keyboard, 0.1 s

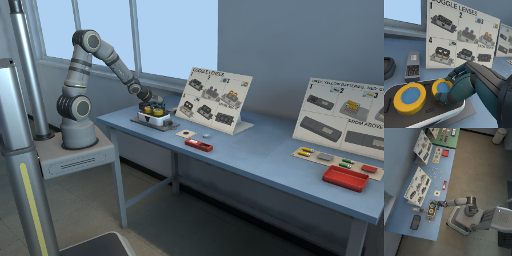R -191 495 1548, -6 86 50, 99 -1 14, 23, tips 16 14 104, 14 64 105, 5 36 58. Base. Camera 586, -1 37 93, 100 2 0

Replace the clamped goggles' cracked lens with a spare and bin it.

> r4 w1 z4 thumb 0 -4 0 index 0 3 0
